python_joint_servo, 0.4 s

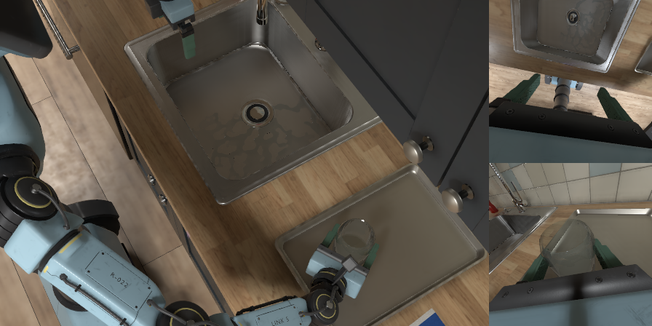R joints 46 63 -75 61 8 32 -117, 567 -460 64, 81 47 -34, 50 -87 -1, 79. L joints 103 14 -82 90 -77 101 -102, 422 13 340, 0 0 -100, 0 -100 0, 110. Torso joints 410. Camera 136 -805 1377, 22 42 -88, 87 -50 -2
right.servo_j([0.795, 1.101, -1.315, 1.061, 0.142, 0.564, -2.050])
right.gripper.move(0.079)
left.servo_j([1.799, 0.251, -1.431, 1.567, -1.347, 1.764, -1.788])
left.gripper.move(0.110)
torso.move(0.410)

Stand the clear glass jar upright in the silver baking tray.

right.servo_j([0.787, 1.086, -1.310, 1.037, 0.143, 0.575, -2.058])
right.gripper.move(0.069)
